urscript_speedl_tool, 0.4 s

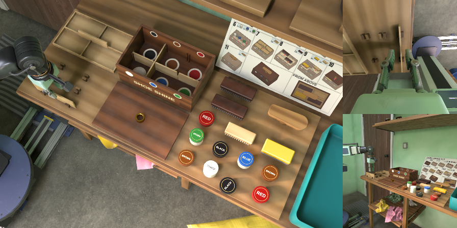R -398 1133 521, 1 100 -1, -48 0 -88, 26. Base. Camera 1236, -2 93 36, 100 2 0

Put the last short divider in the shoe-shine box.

speedl(in_tool([0.000, 0.001, 0.001, -0.01, -0.02, -0.01]), a=5)
rq_move(186)
set_base([0.000, 0.000, 0.000])
